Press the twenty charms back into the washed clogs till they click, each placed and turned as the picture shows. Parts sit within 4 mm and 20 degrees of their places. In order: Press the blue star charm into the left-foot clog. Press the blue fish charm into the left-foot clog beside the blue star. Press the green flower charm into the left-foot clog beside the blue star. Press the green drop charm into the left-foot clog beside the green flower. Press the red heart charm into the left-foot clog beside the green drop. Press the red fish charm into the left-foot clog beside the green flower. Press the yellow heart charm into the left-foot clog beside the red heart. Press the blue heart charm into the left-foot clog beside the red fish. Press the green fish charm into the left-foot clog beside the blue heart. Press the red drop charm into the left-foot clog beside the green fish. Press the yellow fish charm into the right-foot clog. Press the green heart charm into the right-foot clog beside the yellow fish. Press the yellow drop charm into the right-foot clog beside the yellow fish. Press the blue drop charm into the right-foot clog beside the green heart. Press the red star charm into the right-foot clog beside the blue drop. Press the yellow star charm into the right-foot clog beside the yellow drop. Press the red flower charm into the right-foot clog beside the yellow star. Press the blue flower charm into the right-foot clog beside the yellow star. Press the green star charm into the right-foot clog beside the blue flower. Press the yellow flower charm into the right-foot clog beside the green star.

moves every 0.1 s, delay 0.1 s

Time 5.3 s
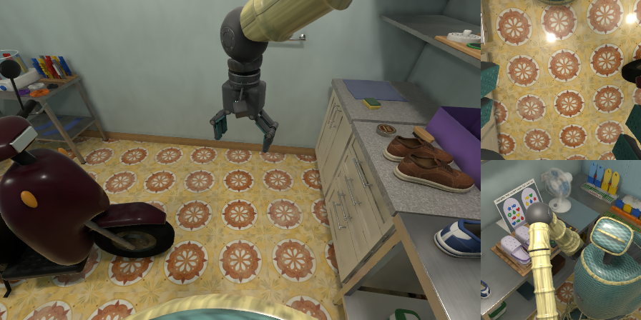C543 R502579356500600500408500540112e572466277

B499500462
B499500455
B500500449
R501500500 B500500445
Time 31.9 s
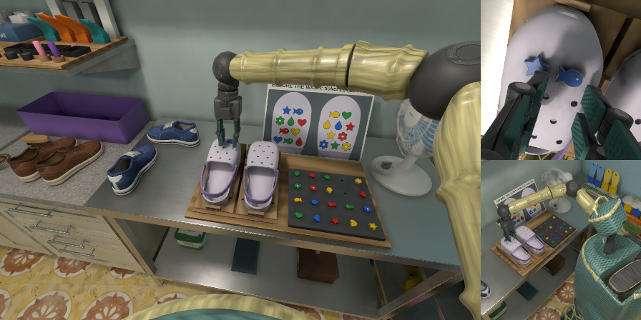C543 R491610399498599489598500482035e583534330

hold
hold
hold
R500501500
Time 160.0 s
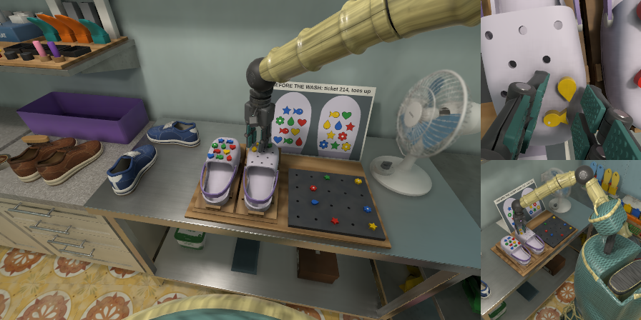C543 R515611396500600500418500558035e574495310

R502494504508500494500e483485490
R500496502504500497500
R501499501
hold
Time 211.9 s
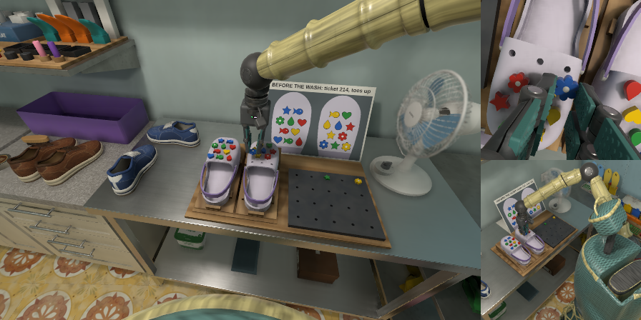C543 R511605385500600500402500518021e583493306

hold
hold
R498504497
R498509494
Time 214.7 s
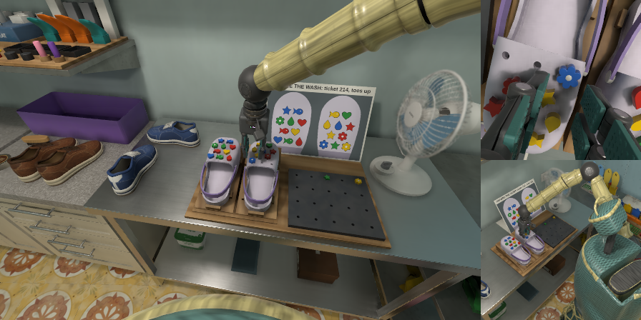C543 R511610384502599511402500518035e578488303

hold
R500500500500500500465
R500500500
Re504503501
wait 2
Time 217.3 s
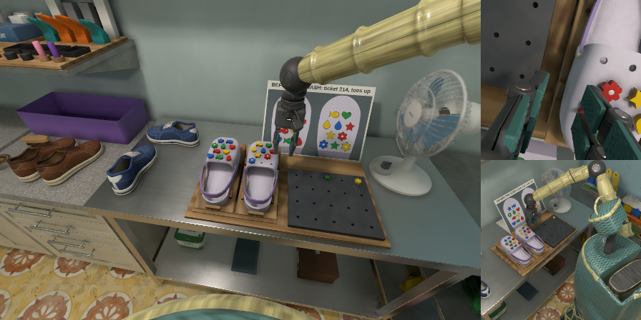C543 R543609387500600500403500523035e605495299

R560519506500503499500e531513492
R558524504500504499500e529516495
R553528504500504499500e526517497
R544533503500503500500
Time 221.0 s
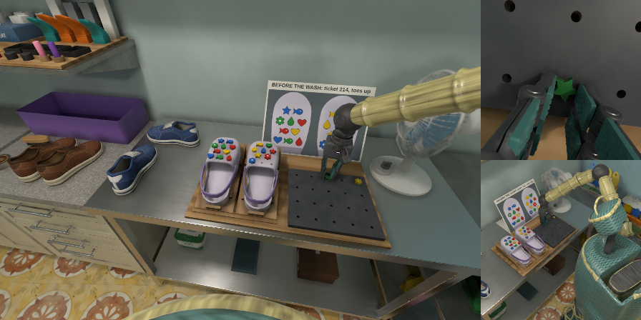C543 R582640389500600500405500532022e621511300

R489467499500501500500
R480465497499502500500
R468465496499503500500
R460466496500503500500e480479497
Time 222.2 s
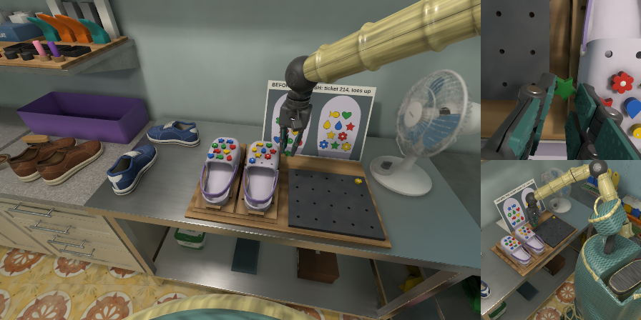C543 R537606384500600500410500544022e595490298

R466498496e478497505
R476500497500502500500e484499504
R488500499e493500502
Re499500501
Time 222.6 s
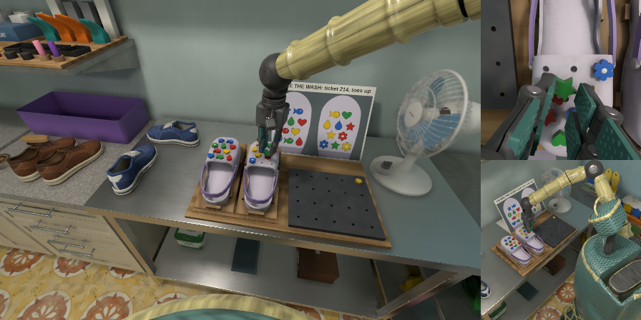C543 R521605383500600500412500547022e584488300

hold
R500500500
hold
hold
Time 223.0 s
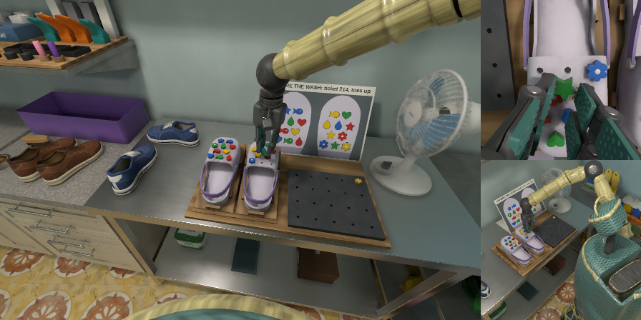C543 R521605383500600500412500548022e585488301

R497504497
R495509494
R496512496
R499511498
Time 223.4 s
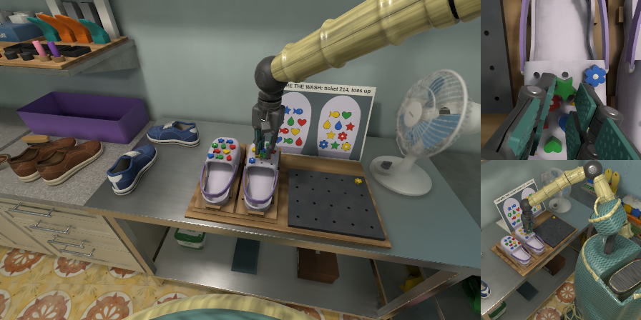C543 R519608381500600500412500548022e583488301

R500509499
R500507500
R499504500
hold
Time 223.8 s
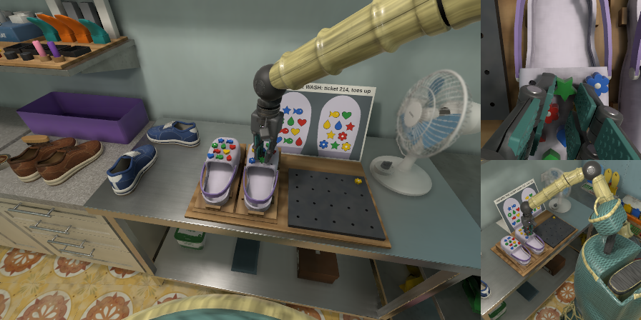C543 R519611381500600500412500548022e582489303

R500500500
hold
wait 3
R501501501
hold
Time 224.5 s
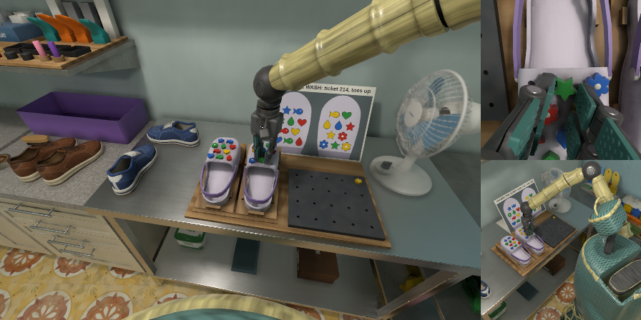C543 R519611381500600500412500547022e583489303

hold
hold
R500501500500500500513
hold
hold
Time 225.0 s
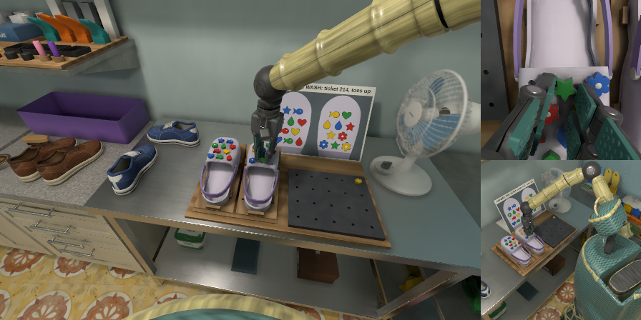C543 R520611381500600500412500547022e583489303

hold
R500499501503500498500
R502495504508500496500
R502494504509500495500
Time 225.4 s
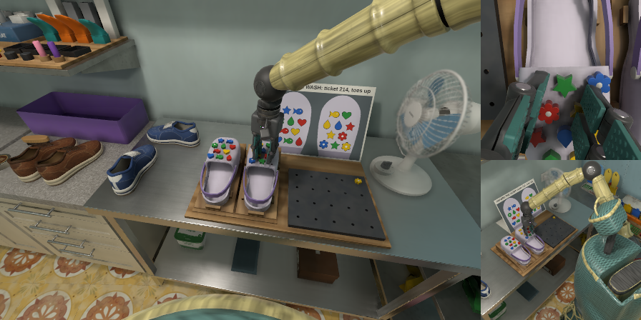C543 R520611382502600503412500547035e579486300

R501496501
hold
hold
hold
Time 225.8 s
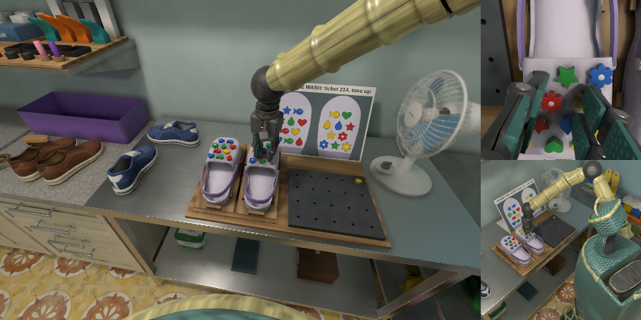C543 R521610383505599510412500547035e577484299

R499499499500500500465
hold
hold
hold
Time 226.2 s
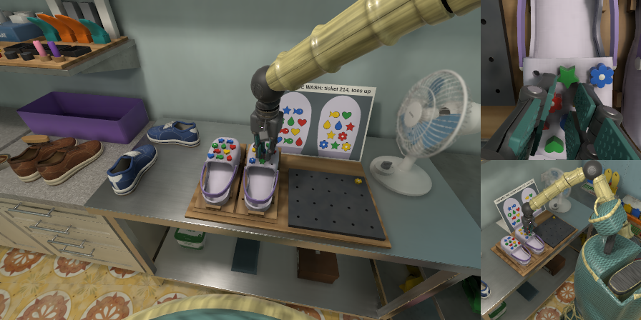C543 R520610382505599510412500547000e577484299

hold
hold
R500503500e503503502
R501509500
R501514500
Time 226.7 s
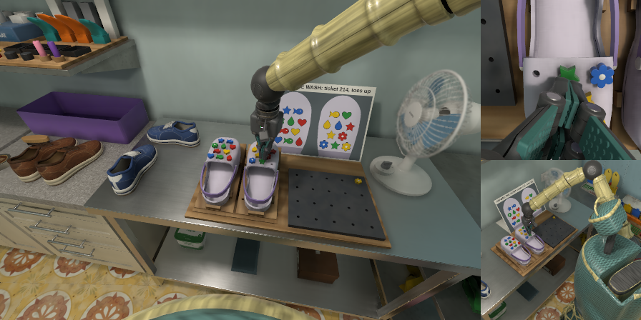C543 R521610382505599510412500548000e577484299

R501515500
R501510500
R501496500
R501489500e501494493
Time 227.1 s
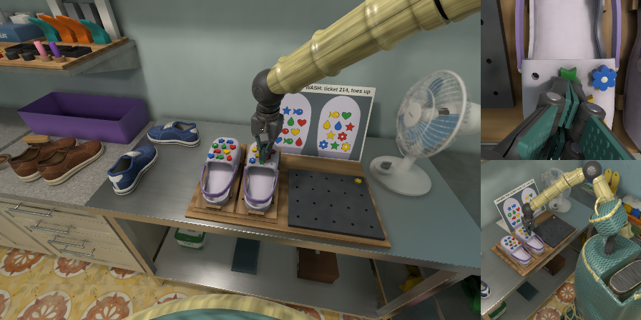C543 R521612383504600509412500548000e578485300

R500490499
hold
hold
R500500501
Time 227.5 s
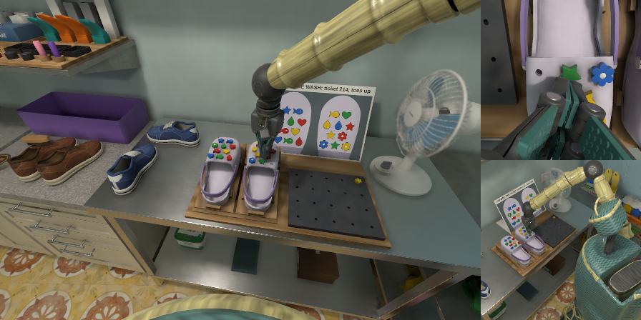C543 R521608382505599510412500547000e578484299

hold
hold
R500499500
R500499500
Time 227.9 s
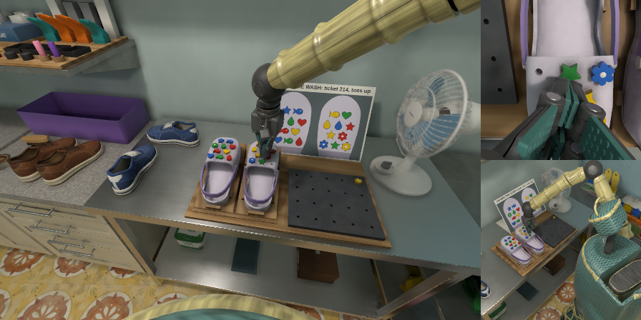C543 R521608382505599510412500547000e578484298

hold
hold
hold
R520499500495498503535
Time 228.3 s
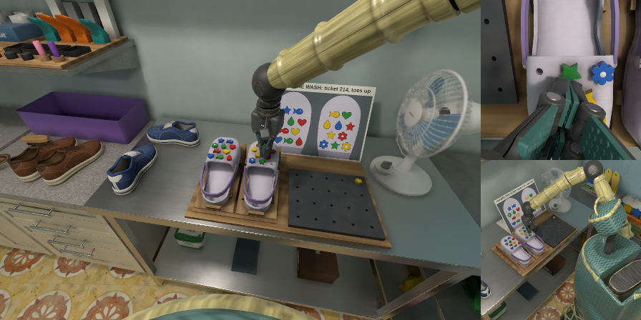C543 R521608382505599510412500547000e578484298

R541499501490496505500e553520502
R557502502492495504500e556520497
R561506502497495502500e547514491
R558508501500494500500e542512488
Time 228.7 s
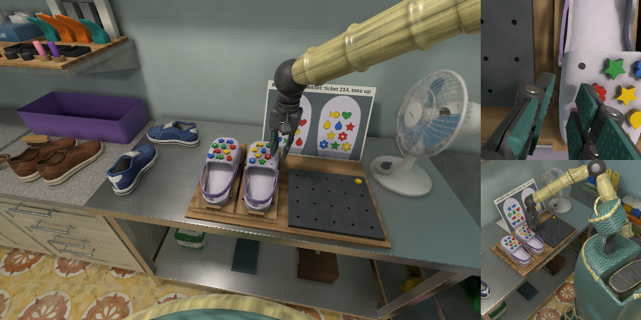C543 R536608382500600500410500543035e594490298

R557510501500494499500e539512488
R558515502500494499500e536514490
R559518503500494500500e535516490
R558519501500495500500e534518490
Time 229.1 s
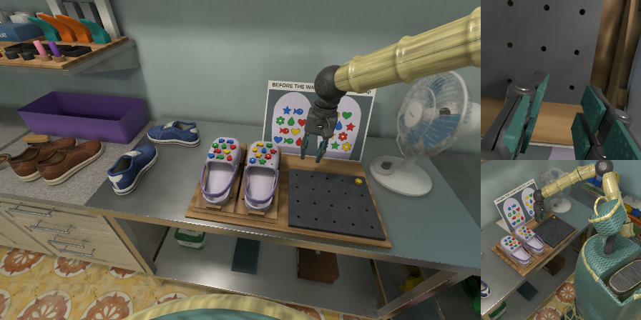C543 R562613383500600500406500535035e613496293

R556520501500495499500e532519491
R555522502500494499500e530520492
R554525502500494499500e528521493
R550525501500495499500e525521493
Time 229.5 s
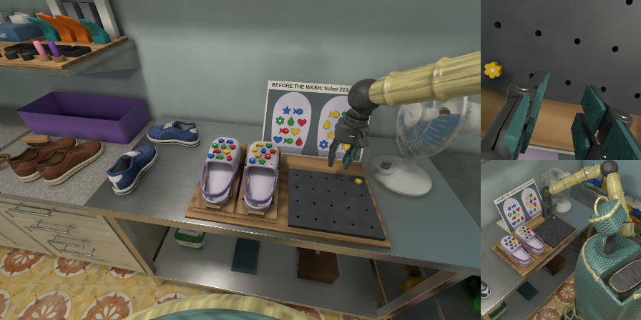C543 R590624384499600500403499525035e631507288

R542522502501496499500
R531517502501496500500
R522513501500497500500
R512507500
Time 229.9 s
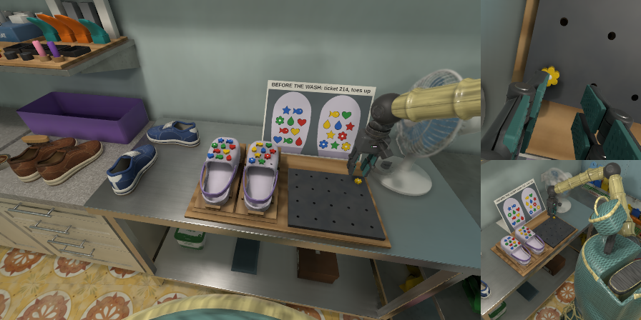C543 R606632384499600500402499520035e637513286

hold
hold
hold
hold
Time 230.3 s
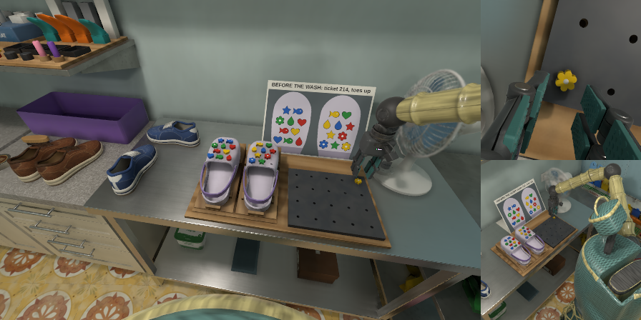C543 R609634384499600500402499519035e638514286

hold
R499500500
hold
R499501501
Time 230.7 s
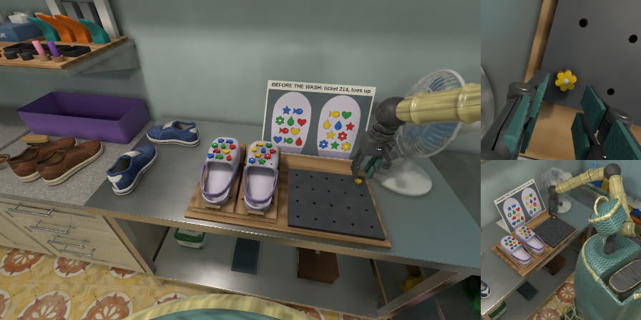C543 R609634384500600500402500519035e638514286

hold
R500500500
hold
R499504499
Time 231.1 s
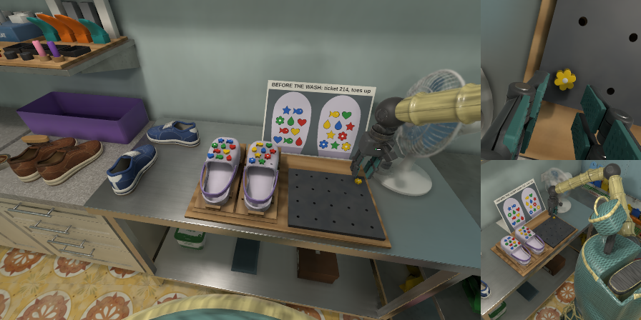C543 R609634385500600500402500519035e638514286

R500513500
R500517500e501509506
R500514500e502508504
R500507499e501504502
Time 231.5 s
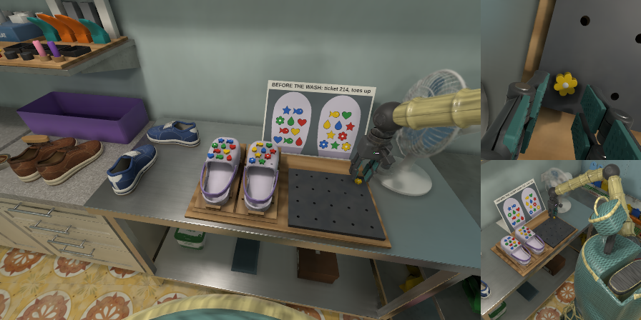C543 R609640384500600500402500519035e638517288

R500502499e500501501
R499500500
hold
hold
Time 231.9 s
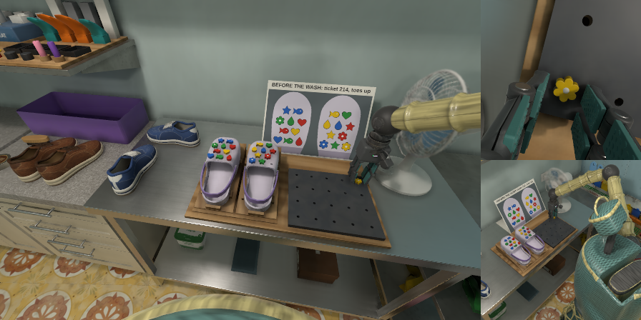C543 R609641384500600500402500519035e638517289

R500500500
R499500500500501499500
hold
R500500500500500500500
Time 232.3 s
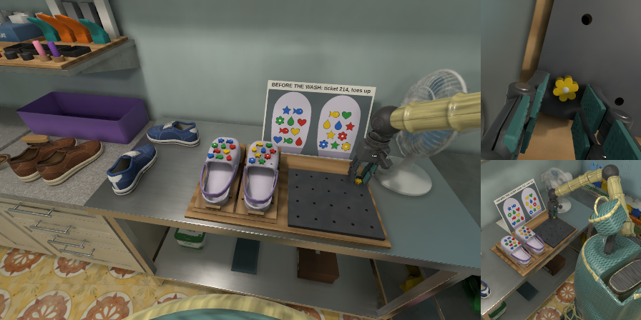C543 R609641385500600500402500520035e637517289

R500500500
hold
R500500500500500500482
hold
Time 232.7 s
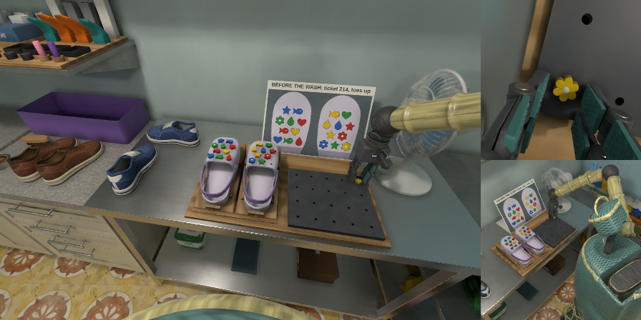C543 R609641385500600500402500519035e638517289

hold
hold
R499498500500500500494
R499487500
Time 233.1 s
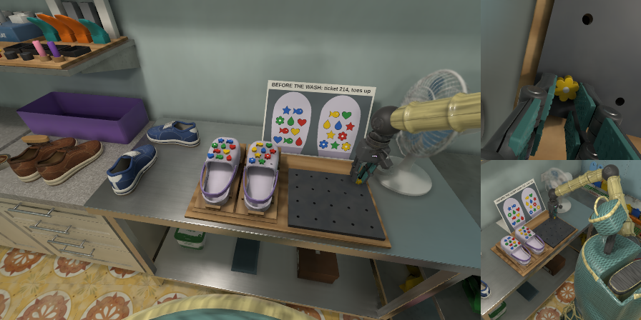C543 R609641385500600500402500519021e638517289

R497476500e500489492
R484471499e495485494
R468473498e487482499
R456473499e480480503
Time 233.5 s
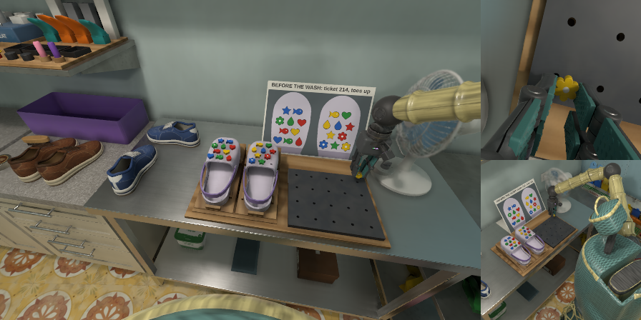C543 R604632384500600500402500519021e637513287

R451473499e478480505
R449474498e476480506
R448476497e475481507
R447477498e474483507
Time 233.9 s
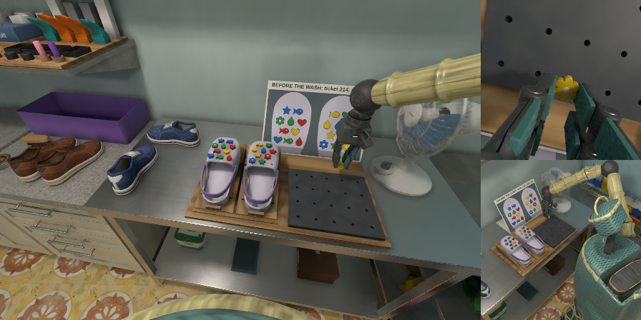C543 R583620384500600500402500519021e627504289

R446479498e473485508
R445480499500499500500e471486509
R445482498e470487510
R444485498e469489511
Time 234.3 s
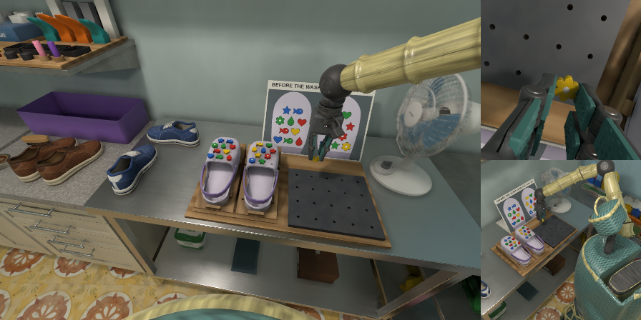C543 R556610383501600500402501518021e611495293

R445487498e469490511
R449491498e470492511
R454494498e473495510
R464497498
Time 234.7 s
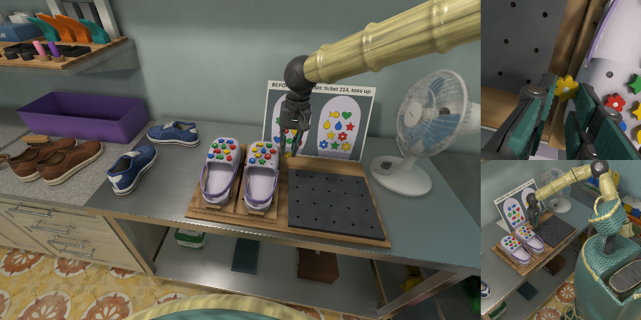C543 R536606382501600500402501518021e601492297

R475498499
R487499500
hold
hold
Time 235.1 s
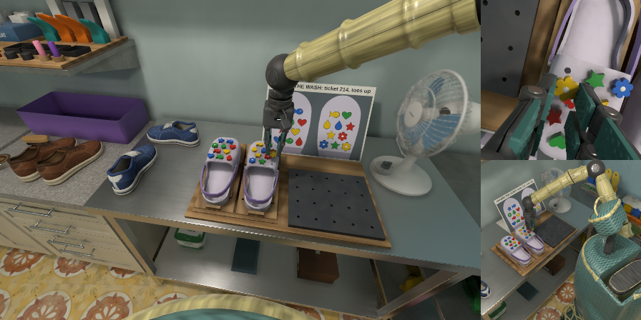C543 R527605382501600500402501518021e593491300

hold
R499504496
R498509494
R499511495
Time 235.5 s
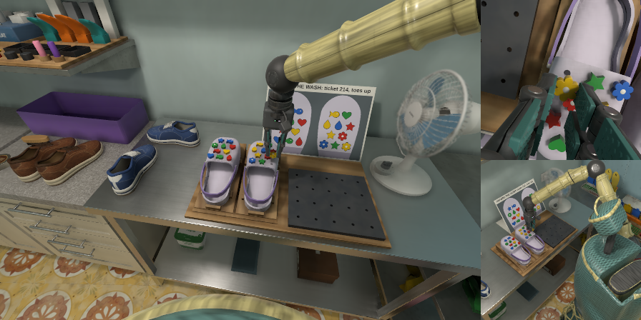C543 R527607381500600500402500518021e593491300

R500511498
R501510499
R500507500
R499504500
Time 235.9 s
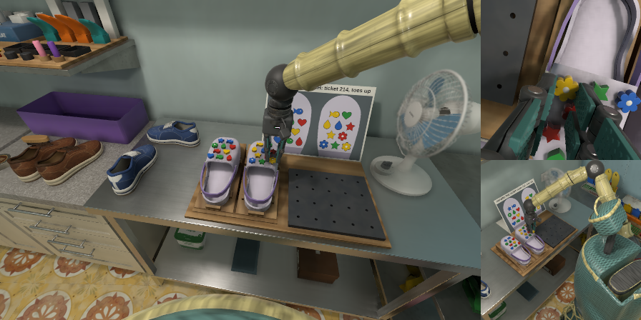C543 R527611380500600500402500518021e592491301

hold
hold
R499500500500500501514
hold
hold
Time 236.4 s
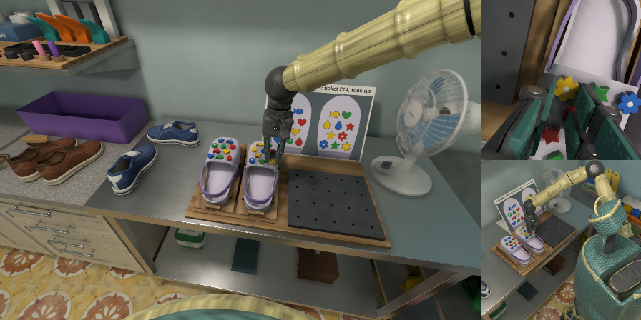C543 R527611380500600500402500518025e592492301

hold
R500499500501500499500e501500500
R501497502506500499500
R501494504510500498500
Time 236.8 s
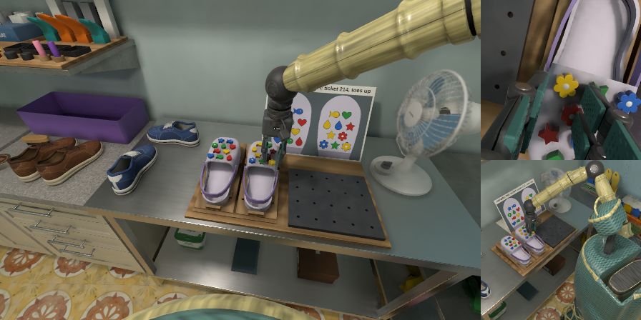C543 R527611380500600502402500518035e592491300

R500495502508500498500
R499497501
hold
hold
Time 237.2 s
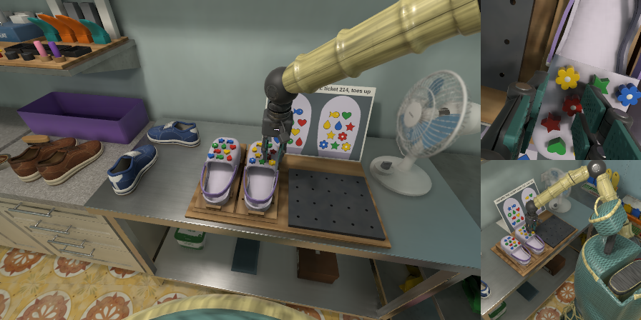C543 R527610382502599511402500518035e590487298

hold
hold
hold
R500500500
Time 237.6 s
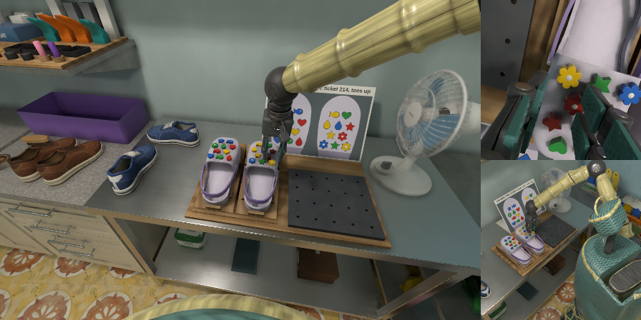C543 R527610382502599511402500518035e590487298

hold
hold
R499500499500500500465
hold
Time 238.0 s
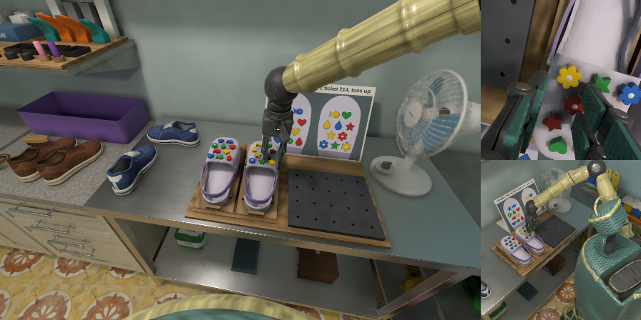C543 R527610381502599511402500518035e590487298

R500500500
hold
R500501500
R500506500
